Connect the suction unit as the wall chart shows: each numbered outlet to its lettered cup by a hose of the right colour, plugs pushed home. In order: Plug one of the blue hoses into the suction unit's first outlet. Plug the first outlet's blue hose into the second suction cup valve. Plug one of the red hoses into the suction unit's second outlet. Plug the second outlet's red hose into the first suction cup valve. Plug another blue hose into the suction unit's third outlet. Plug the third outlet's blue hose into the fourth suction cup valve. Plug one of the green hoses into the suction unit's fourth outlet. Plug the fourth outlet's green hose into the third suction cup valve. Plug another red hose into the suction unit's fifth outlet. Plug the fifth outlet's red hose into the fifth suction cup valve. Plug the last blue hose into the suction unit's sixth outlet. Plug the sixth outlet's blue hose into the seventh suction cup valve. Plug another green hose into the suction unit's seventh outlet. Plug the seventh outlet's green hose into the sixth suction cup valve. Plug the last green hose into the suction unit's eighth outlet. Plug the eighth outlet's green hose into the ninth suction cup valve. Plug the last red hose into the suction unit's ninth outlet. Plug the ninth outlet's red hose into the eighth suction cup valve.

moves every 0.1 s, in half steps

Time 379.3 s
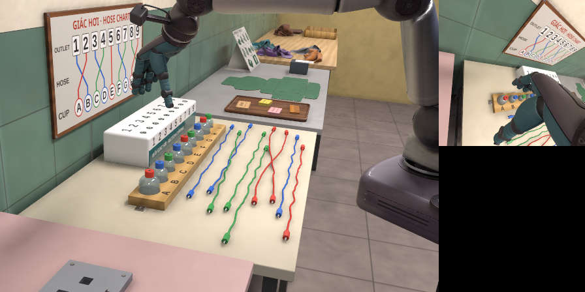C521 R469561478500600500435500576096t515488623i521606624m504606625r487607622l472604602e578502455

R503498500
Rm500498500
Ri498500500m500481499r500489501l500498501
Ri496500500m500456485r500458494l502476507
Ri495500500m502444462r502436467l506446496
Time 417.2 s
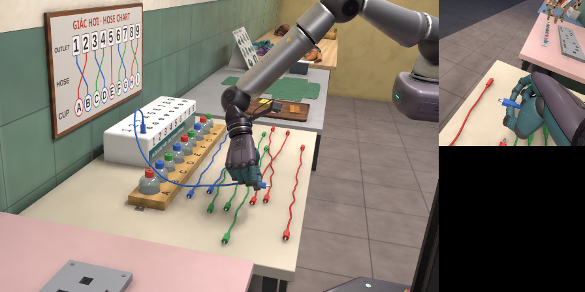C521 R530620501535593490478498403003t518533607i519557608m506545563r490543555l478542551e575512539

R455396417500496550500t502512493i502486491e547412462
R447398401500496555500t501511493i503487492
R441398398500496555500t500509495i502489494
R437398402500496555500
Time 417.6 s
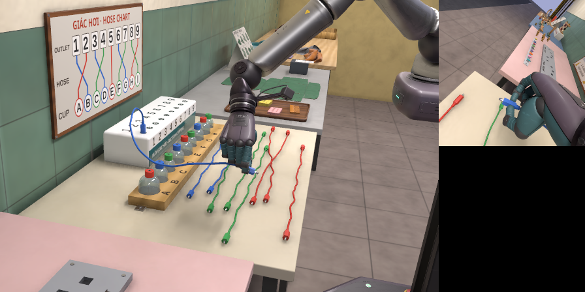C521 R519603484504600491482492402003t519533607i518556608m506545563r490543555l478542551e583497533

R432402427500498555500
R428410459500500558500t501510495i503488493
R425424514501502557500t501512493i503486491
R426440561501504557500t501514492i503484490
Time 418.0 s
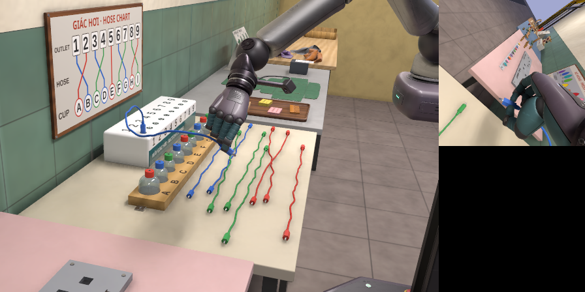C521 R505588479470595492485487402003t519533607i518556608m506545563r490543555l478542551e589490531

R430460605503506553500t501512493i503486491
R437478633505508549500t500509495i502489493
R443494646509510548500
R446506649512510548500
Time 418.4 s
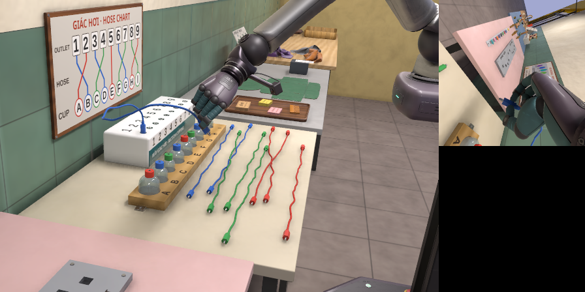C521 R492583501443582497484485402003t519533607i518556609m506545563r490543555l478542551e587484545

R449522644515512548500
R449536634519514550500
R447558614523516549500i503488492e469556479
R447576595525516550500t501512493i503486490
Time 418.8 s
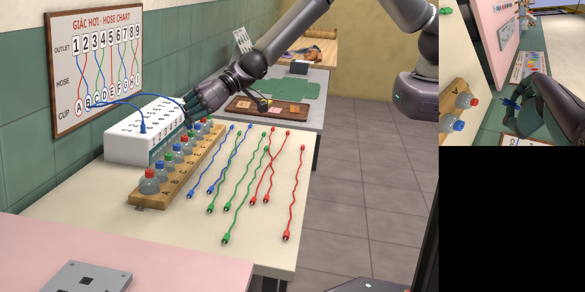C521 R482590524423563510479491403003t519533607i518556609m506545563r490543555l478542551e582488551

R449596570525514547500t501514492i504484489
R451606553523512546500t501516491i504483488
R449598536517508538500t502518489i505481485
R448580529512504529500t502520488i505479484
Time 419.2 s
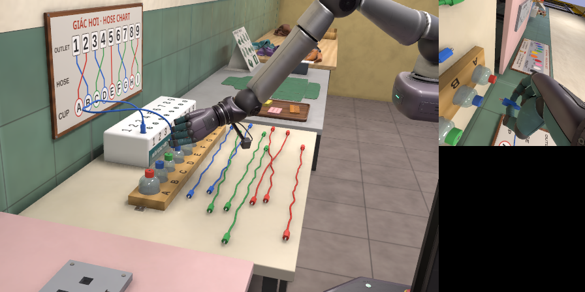C521 R472607534411541523474497403002t519533607i518556609m506545563r490543555l478542551e575509543

R453554519506502519500
R462532511502500511500
R477514504
Rt501518490i504481485
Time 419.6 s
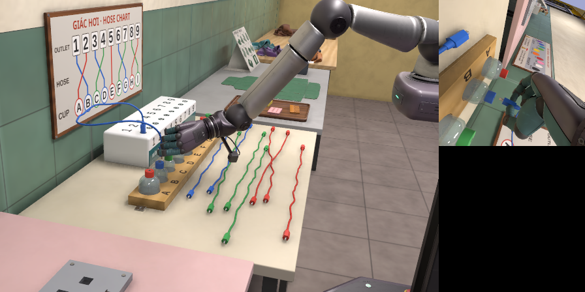C521 R466613536409534524474497404002t519533607i518556609m506545563r490543555l478542551e571522544

Rt501513493i504484489m500501499
Rt500509496i503488492l500500499
Rt500508496
Ri503489492
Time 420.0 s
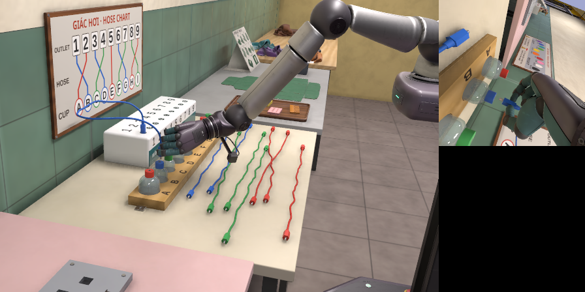C521 R466613536409534523474497403003t519533607i518556609m506546562r490543555l478542550e571522544

Rm500499501l501500501
hold
R501498502503500500500
R498500501509498498500
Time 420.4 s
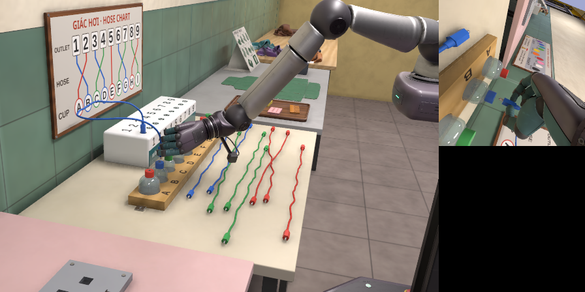C521 R465613536409534524474498403002t519533607i518556609m506545563r490543555l478542551e571522544

R496502501515496495500
R496506501513496497500
R496506501509498498500
R500508503504498499500
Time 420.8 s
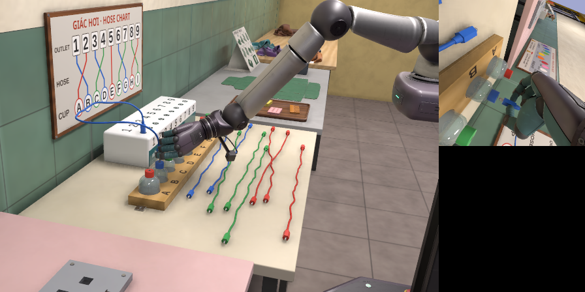C521 R464614536409534524476505403002t519533607i519556609m506545563r490543555l478542551e571523543

R501506502
R503506500
R503506500
R503506500
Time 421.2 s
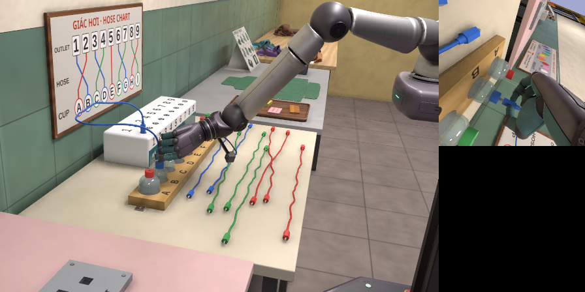C521 R464615536409534524477506403003t519533607i519556609m506545563r490543555l478542551e571524543

R504508502
R504508502t501510495i503486490
R504508502t501512494i503485489
R501498502t501516491i504482486
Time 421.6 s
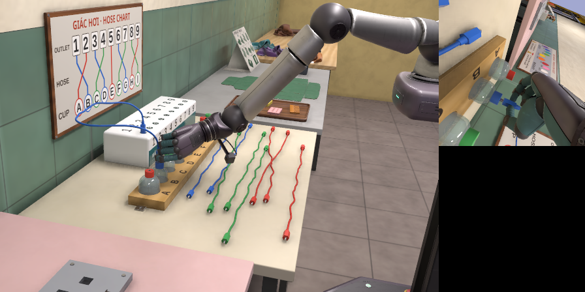C521 R464616536409534524477506403003t518533607i519556609m506545563r490543555l478542551e571525543

Rt502517491
Ri504481486
R504498502
hold
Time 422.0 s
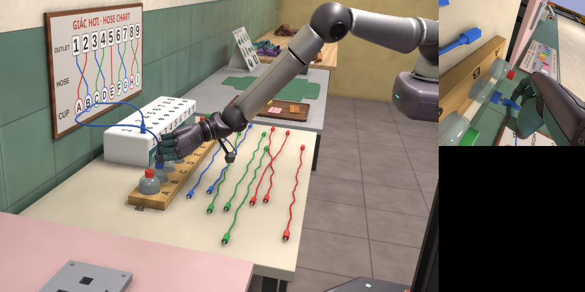C521 R464616536409534524477506403002t518533607i519556608m506545563r490543555l478542551e571525543

hold
Rt502515492i504483487
Rt501510495i503487490m500501499
Rt501508496i503488492
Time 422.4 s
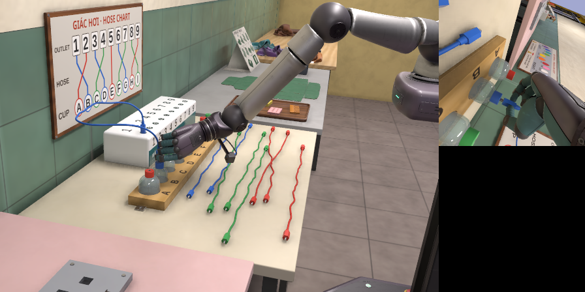C521 R464616536409534524477506403003t518533607i519556608m506545562r490543555l478542551e571524543

R504498502497500505500
R505498503495500512500
R507502505493500511500t501509495i503488491m500499501
R504504505494500508500t501511494i503486489
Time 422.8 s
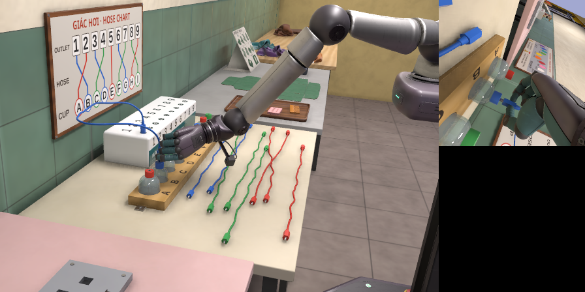C521 R465616536408530523477502403003t518533607i518556608m506545562r490543555l478542551e571526544

R504508505t502514493i504484488
R504510505494502502500t502516491i504482486
R504514505t502518490i504481485
R504516505494500500500t502520489i505479483
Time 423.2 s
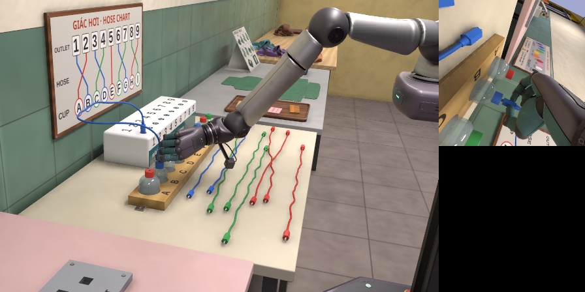C521 R465616536407529523476499403002t518533607i519556608m506545563r490543555l478542551e571528544

R504518505
R505518503
R504520502
R504522502
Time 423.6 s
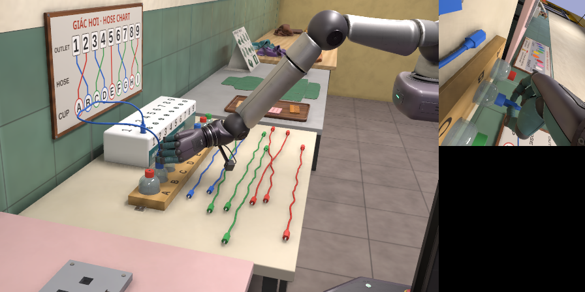C521 R464618536407530522477497403002t517533607i519556608m506545563r490543555l478542551e570529545

R504518502
R504520505
hold
R503498503500500500500t504520487i505480485
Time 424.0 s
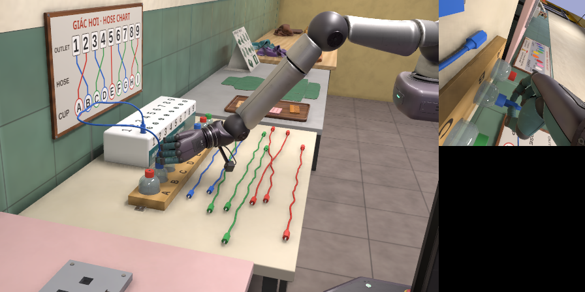C521 R465618536407530522477497403002t516533607i519556608m506545563r490543555l478542551e570530545

hold
hold
hold
hold
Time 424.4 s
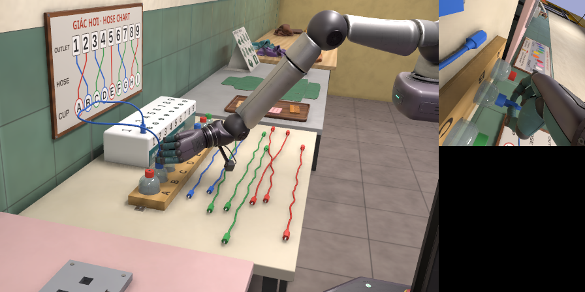C521 R465618536407530522477498403002t516534607i518556609m506545563r490543555l478542551e570529545

hold
hold
R503498503t502512494i502487493
Rt500501499i500498499
R503498503t499498500i499502500
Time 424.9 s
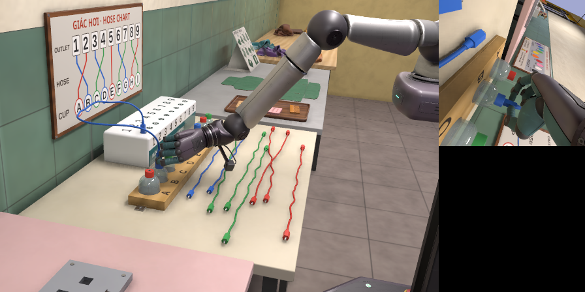C521 R465618536407529521477497403002t517534607i521556610m506545563r490543555l478542551e570529545

Rt499495501i497504499
Rt500491500i498511499m500499502r500499502l500499501
Rt501491501i498512498m500499506r500498504l500498504
Rt501497499i498508499m500500507r500496505l501497504
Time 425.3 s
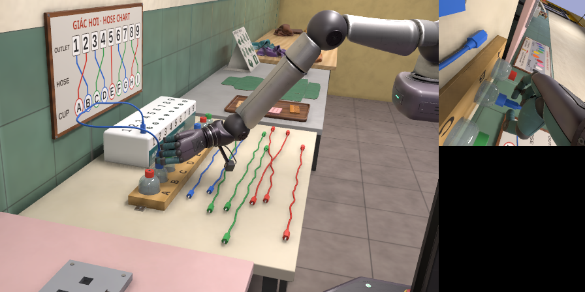C521 R465618537407530522477497403012t515527607i518564609m506544564r490543556l478542551e570529545

Ri499502499m500500506r500498506l501498505
Rt501502499i500499500m500500506
Rr500499503
R525494495500504500500i500499500m500500503r500500502l500500502
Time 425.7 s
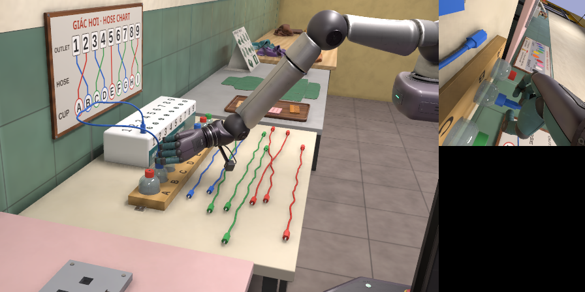C521 R465618536407530522477497403015t517526607i517568608m506544573r490540563l479539557e570529545

R568486484499508498500r500500502
R613478472495518497500l500500502
R641474471492528494500r500500502
R648480489488538492500
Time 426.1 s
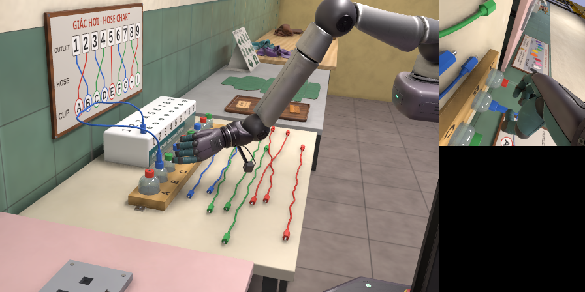C521 R480615533410532529468495405015t517526607i517568608m506544574r490540565l478539559e574518538

R647488524487546490500
R640498562487550490500
R629502589488552492500
R620506603488550492500
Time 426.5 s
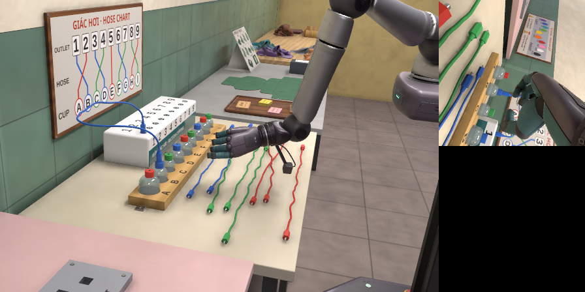C521 R505615541423540549443490418015t517526607i517568608m506544574r490540566l478539559e579508533

R613510611489550493500
R609510615489548493500
R607512619489548493500
R604510621489550493500
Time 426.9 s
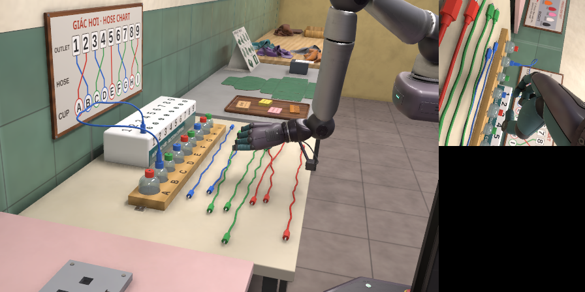C521 R522616558438546564425489435015t517526607i517568608m506544574r490540566l478539559e578505537

R603512623488550492500
R603510623488550492500
R603510623489550491500
R601510621489550491500
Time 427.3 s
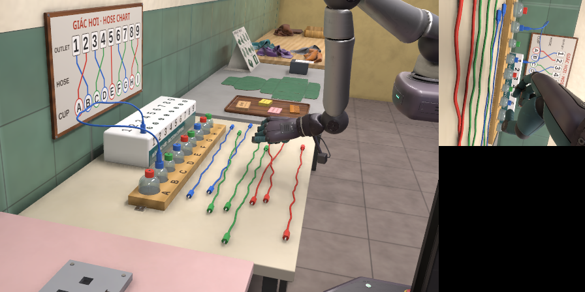C521 R543619582464555576407489464015t517526607i517568608m506544574r490540566l478539559e576505545

R600510623489550491500
R600508623489550491500e487498577
R601508624489548491500
R600506620488546492500
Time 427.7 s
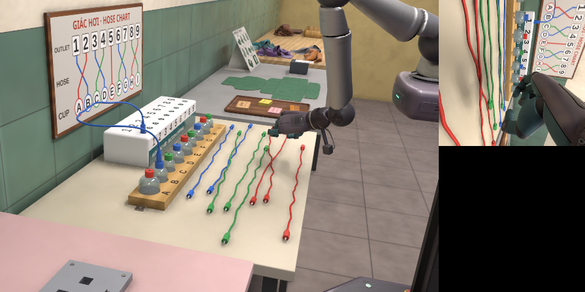C521 R561621603490561579400493494015t517526607i517568608m506544574r490540566l478539559e573504557

R598506614488544492500
R587504602489540493500
R575504588491534492500
R561504569492528494500
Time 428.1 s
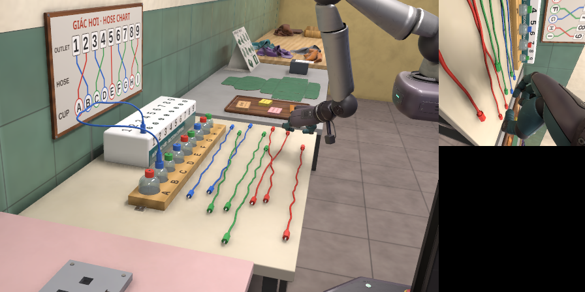C521 R577622622512566574402498518015t517526607i517568608m506544574r490540566l478539559e573503571

R546504550495520497500
R530502532496514498500
R517502517
hold
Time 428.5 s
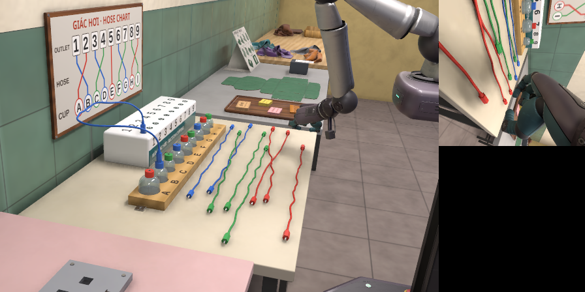C521 R584623629520568570404500528015t517526607i517568608m506544574r490540566l478539559e574503577

hold
R501498502
hold
R501518502500498500500
R498562501500494500500e479572515
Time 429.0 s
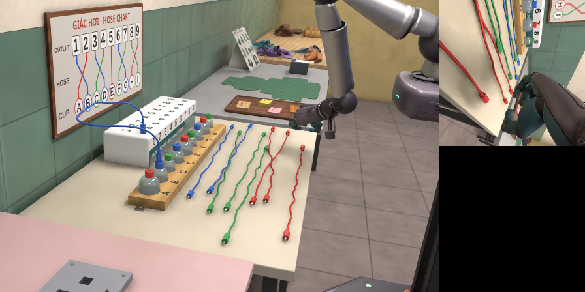C521 R584624629521568570404500528015t517526607i517568608m506544574r490540566l478539559e574503577

R497590503500490500500
R497588503
R501566502
R503546500
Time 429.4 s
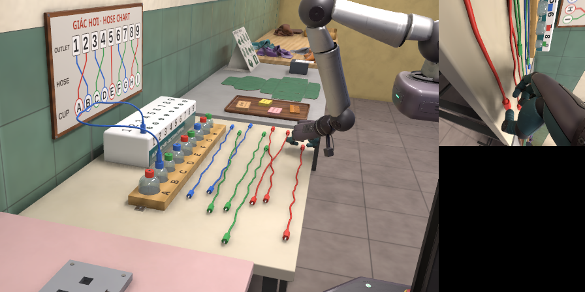C521 R583639629518568571403500524015t517526607i517568608m506544574r490540566l478539559e570519580

R503532500
R500520500
hold
R502510499t501505501i500496501
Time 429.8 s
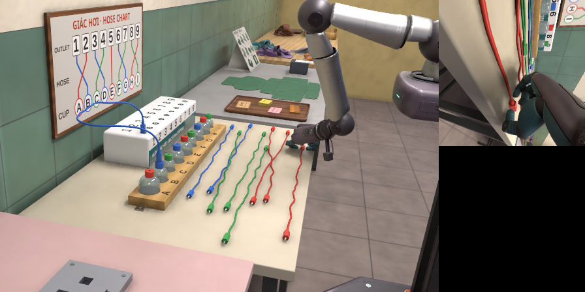C521 R583641629517568571403500524015t516526606i517568607m506544574r490540566l478539559e569523580

hold
hold
Rt502502500i501496501
Ri501496501
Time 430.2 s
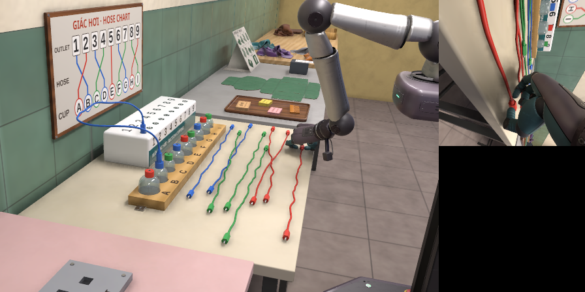C521 R583641630517568571403499524009t516531606i517566607m506544574r490540566l478539559e569523580

Rt502499500
Rt501497500i500495500
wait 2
Rt501502500i500498500
Rt502510496i502491496m500500498r500501498l500500499
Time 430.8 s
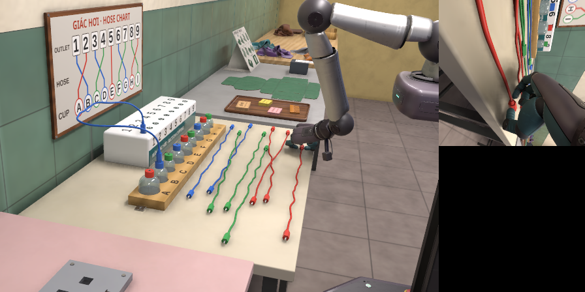C521 R582641630517568571403499524010t516529606i518565607m506544574r490540566l478539559e569523580

Rt503517493i503485493m500500497r500500497l501500497
R507510496t503517492i504483491m500500497
Ri503485494m500500497r500500497
Rt502513494m500500497r500500497l501501498
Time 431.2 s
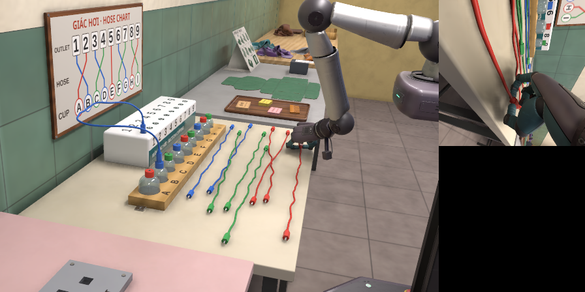C521 R582640631516568572403497525000t518536603i525558604m506544570r490540562l479539556e569523580

Rm500500497l501501498
R509518489i495489495m500500497r500500497l500500498
R509506489m500500497l500500498
R507484496
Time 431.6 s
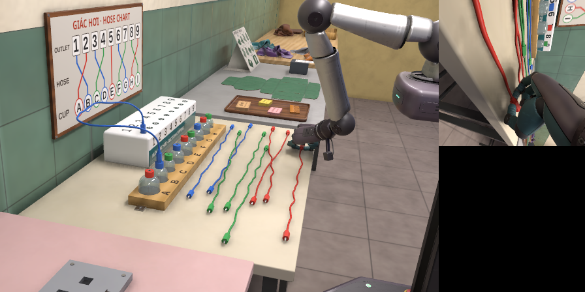C521 R583641629517569570403499524000t518536604i518559606m507544566r490540559l479540553e569523580

R503454503t502515493i504484492m500500497r500501497l500501498
R504450502t500510495i502488494m500500497l500501498
R503466500t499506498i502492497
Ri502492496m500501498r499501499l500501499
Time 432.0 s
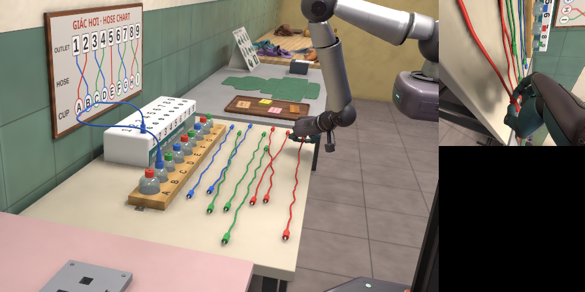C521 R583634629517568571403500524001t518536605i518559607m507544563r490541557l479541552e570516579

hold
Rr500501499l500501499
hold
hold
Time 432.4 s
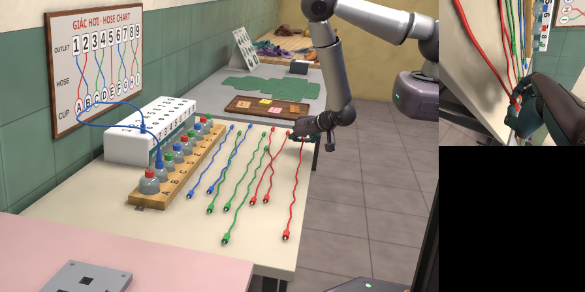C521 R583634629518568571403500524002t517535606i519559607m506545562r490542556l478542551e570515579

Rt500507496r499502499
R500500500
hold
hold
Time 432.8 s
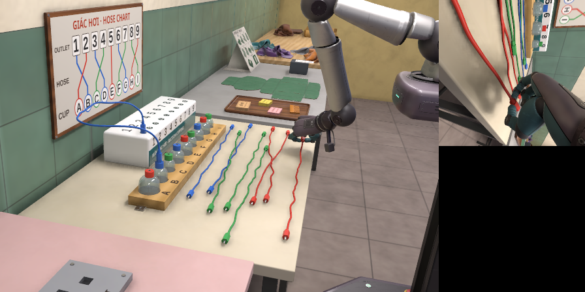C521 R583634629518568571403500524002t516535605i519559607m506545562r490543555l478542550e570515579

hold
R496474498494502505500
R489446499488506510500t500508496i501491495
R479406497475512516500t499509496
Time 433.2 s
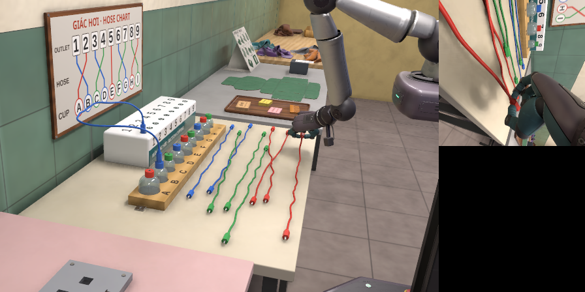C521 R582629629516572568403498526002t516535605i519559607m506545562r489543555l478542550e572510580

R472378495466516521500i501490495e589320537
R464354492460520524500e628294527
R457348487460524527500t501511495i502488493m500500501
R442356479459526530500t502513494i503486491
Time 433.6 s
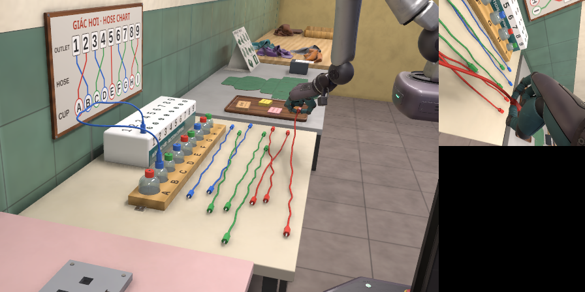C521 R576608627513586550407492537001t514536605i518559607m506545562r489543555l478542550e590478584

R427372467461530531500t501508496i502490494
R408396457465532533500
R393418446466532534500
R379440435469532534500
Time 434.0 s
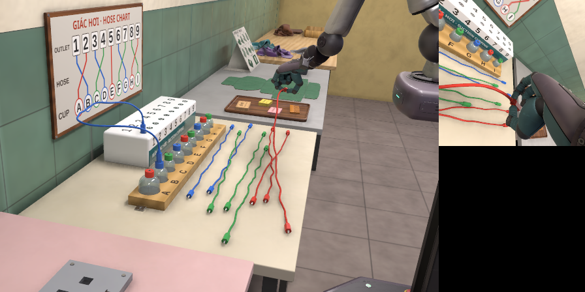C521 R558588618500597526420484558002t514536605i518559607m506545563r489543555l478542550e609460576

R369456430469534534500
R364474424470532536500t502510495i503488492
R361486424473532536500t502512494i503486491
R363492423474530538500t502514493i502485490e449536480
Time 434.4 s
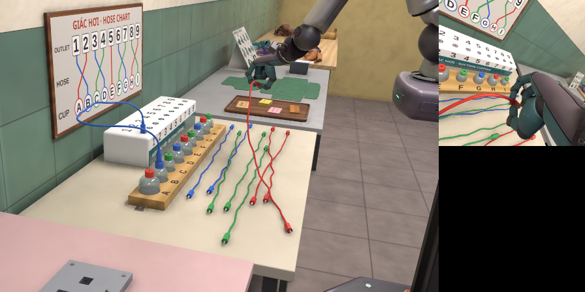C521 R533584604483598511437481575000t513536605i521558607m506545563r489543555l478542550e606462569

R361494421474530538500t503516492
R361496424473528539500t505518491i502482488
R361498427474528541500t505518490i503481486
R361502433474526543500t506518490
